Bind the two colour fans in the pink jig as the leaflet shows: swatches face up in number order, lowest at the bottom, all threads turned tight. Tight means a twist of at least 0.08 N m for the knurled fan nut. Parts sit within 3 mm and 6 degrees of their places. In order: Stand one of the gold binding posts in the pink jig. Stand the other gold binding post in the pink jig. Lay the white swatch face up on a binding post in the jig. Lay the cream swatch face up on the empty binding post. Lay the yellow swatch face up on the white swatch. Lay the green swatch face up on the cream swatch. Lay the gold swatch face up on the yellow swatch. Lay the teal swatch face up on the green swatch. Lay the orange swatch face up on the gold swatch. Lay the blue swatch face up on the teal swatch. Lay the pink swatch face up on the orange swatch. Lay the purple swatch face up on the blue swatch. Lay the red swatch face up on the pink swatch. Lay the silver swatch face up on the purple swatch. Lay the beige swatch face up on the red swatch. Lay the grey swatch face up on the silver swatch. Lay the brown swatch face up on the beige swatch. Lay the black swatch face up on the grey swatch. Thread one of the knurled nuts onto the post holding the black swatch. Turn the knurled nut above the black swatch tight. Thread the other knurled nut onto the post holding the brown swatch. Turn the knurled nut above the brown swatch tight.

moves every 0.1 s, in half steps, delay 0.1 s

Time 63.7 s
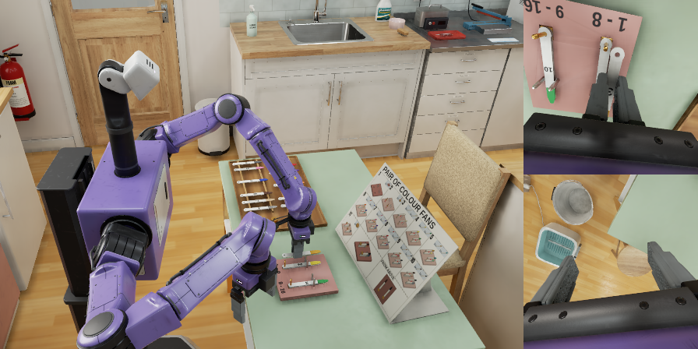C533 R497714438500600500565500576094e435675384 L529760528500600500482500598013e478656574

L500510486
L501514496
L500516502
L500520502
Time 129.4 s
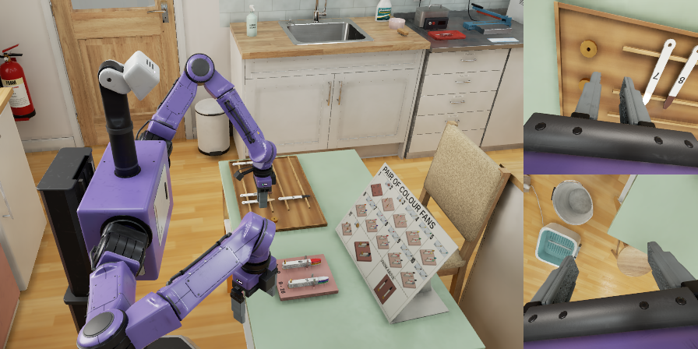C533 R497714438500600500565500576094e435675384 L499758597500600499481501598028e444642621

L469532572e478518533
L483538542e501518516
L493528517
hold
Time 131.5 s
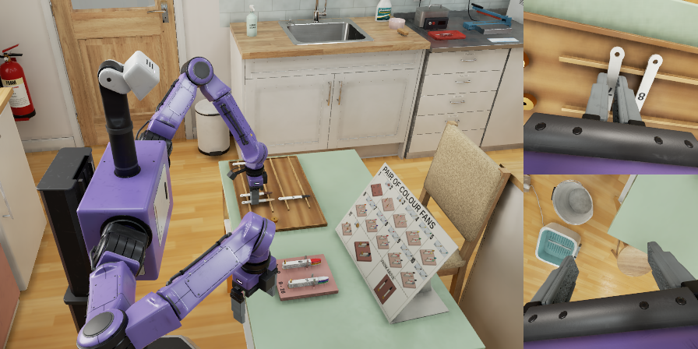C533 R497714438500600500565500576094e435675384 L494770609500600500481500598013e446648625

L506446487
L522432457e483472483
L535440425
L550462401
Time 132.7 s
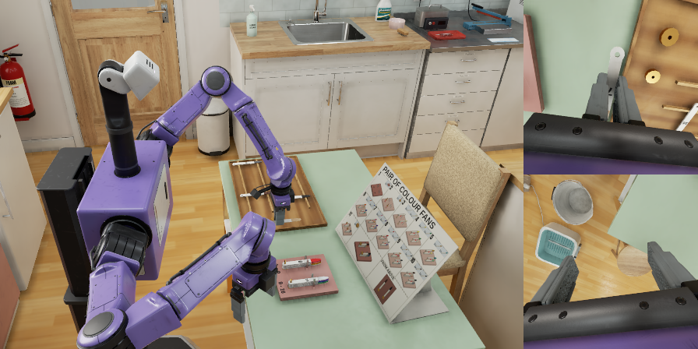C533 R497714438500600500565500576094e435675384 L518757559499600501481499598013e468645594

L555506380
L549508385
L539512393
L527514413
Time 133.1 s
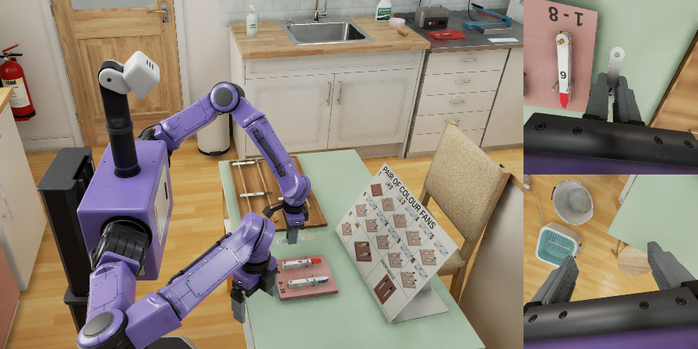C533 R497714438500600500565500576094e435675384 L527759538499600501481499598013e475652579

L517512438
L510508467
hold
hold
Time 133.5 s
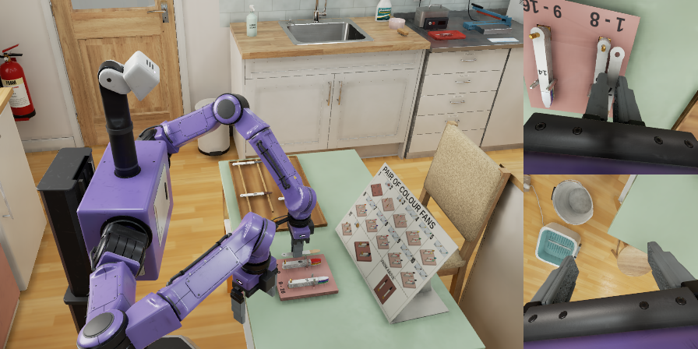C533 R497714438500600500565500576094e435675384 L529760530500600500481500598013e477655573

hold
hold
L502500486e504508499
L504502474
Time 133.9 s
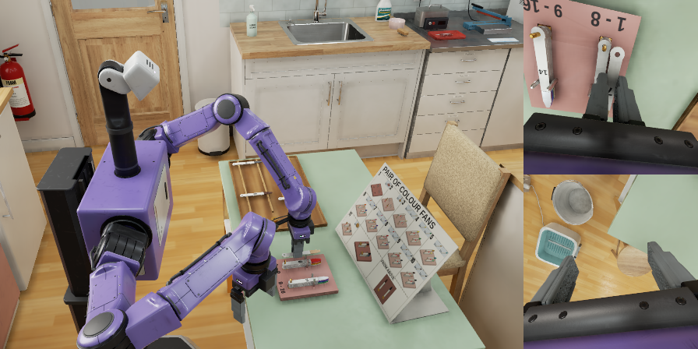C533 R497714438500600500565500576094e435675384 L529760529500600500481500598013e477655573

L504506476
L502510488500502500500
L500512498
L500516500
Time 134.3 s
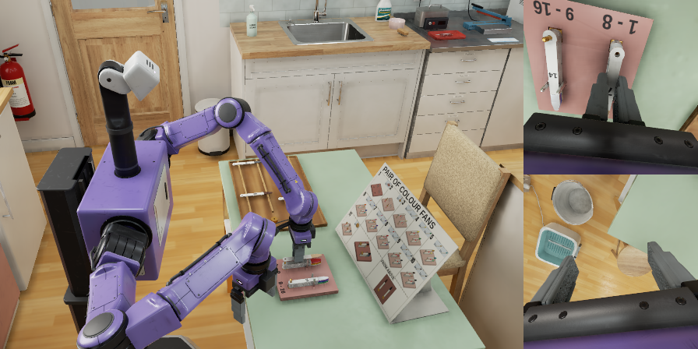C533 R497714438500600500565500576094e435675384 L530762526500600500482500598013e479657571

L500518502
L500518500
hold
L500512500500500500515
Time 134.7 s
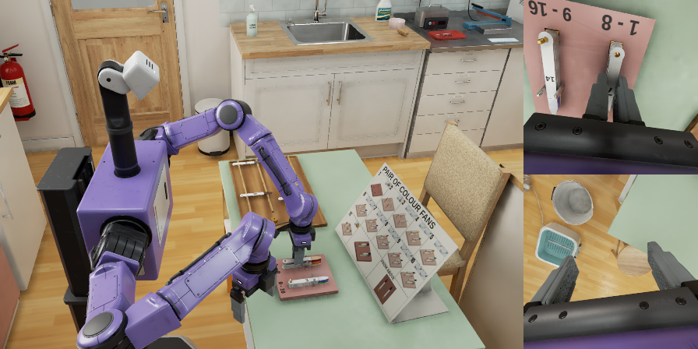C533 R497714438500600500565500576094e435675384 L529764526499600500482500598013e479659571

hold
hold
hold
hold
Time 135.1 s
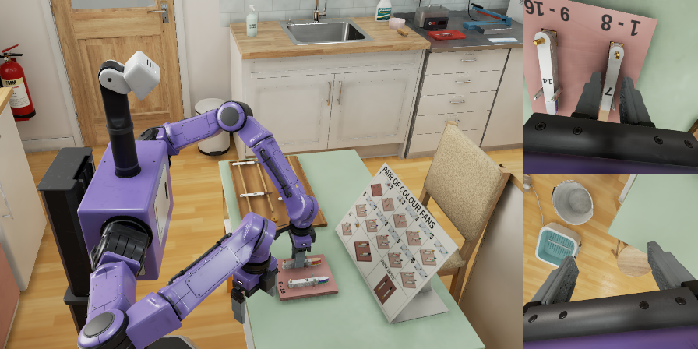C533 R498714438500600500565500576094e435675384 L530765526499600500482500598028e480660570

hold
hold
hold
L496474510
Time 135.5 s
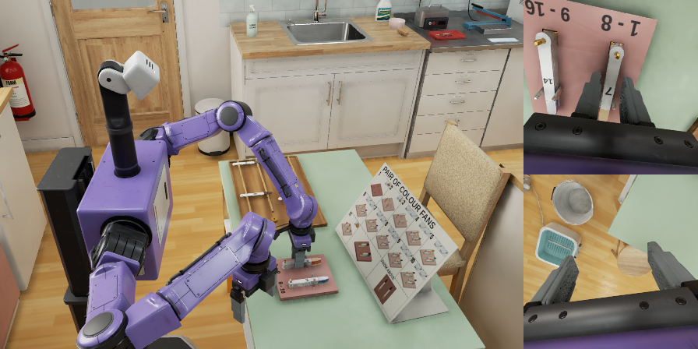C533 R497714438500600500565500576094e435675384 L530765526499600500482500598028e480659570

L492452525
L480446557
L468462590
L462480615e465456583
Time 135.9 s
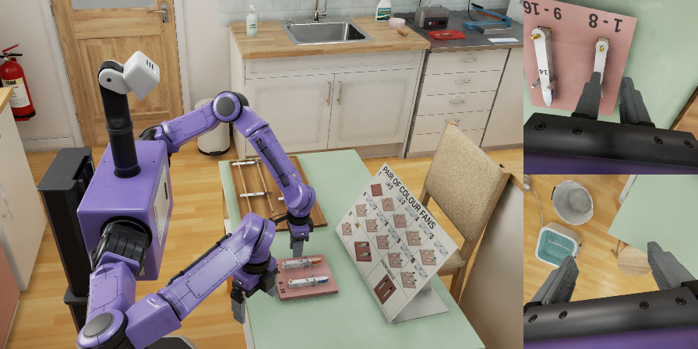C533 R497714437500600500565500576094e435675384 L527758532500600500482500598028e477654574

L458494625e464466589
L458502625e462474589
L458504625e457480584
L458502625e453484581
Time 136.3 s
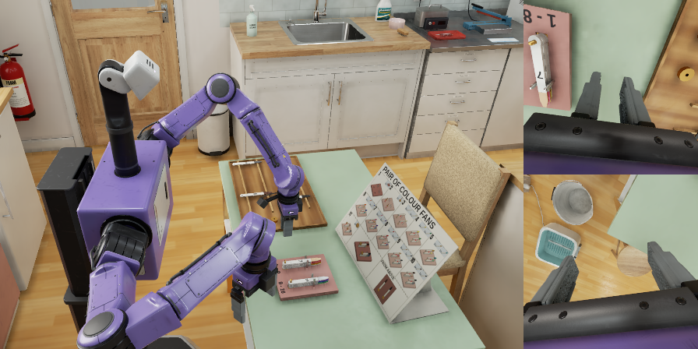C533 R497714438500600500565500576094e435675384 L520756555500600499482501598028e470646590

L458502625e449488581
L458502627502500500500e445492580
L458504627e444496579
L458504627e438500576
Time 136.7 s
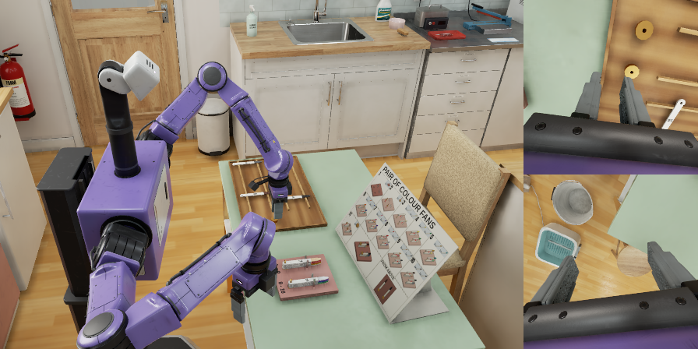C533 R497714438500600500565500576094e435675384 L513757578500600499482501598028e461644606

L458504625e437506572
L458504625e431510567
L456504624e430512563
L458504627e429516559
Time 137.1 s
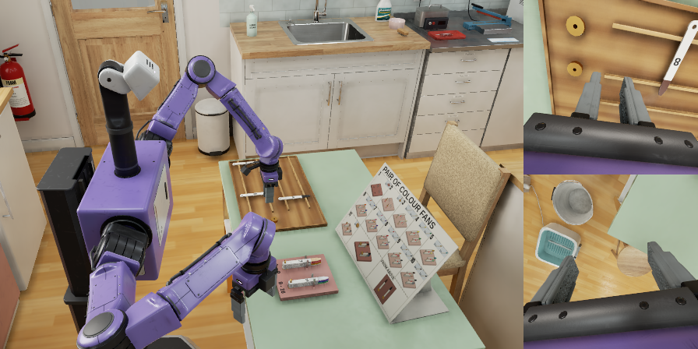C533 R497714438500600500565500576094e435675384 L505757603500600499482501598028e445646623

L458502627e430518553
L458502627e431520547
L456504626e442512530
L456504626e461498512
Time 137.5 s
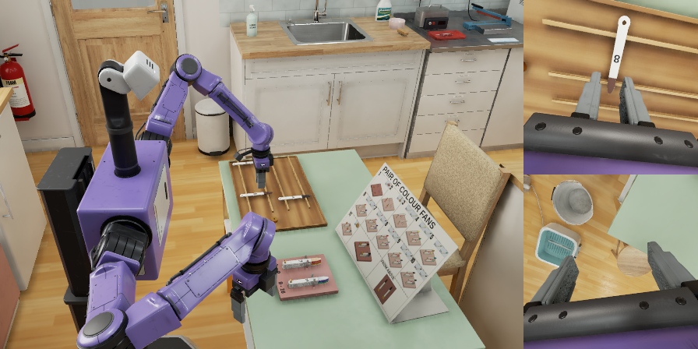C533 R497714438500600500565500576094e435675384 L497758626500600499482501598028e433649632

L458504627e480488497
L459502629e493486493
L458502627e501492494
L458500627e505498497
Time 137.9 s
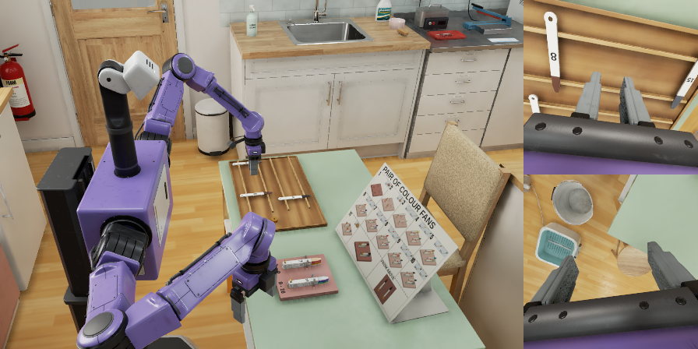C533 R497714438500600500565500576094e435675384 L491758646500600499482501598028e430648632

L458502625e512506500
L462510615e521516506
L466520600e527520507
L478532567e531524507
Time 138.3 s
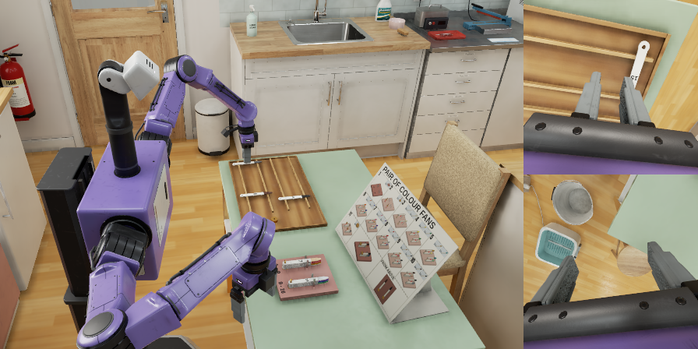C533 R497714438500600500565500576094e435675384 L483760671500600499482501598028e432650633

L488534536e523524508
L496526513e513516506
hold
hold
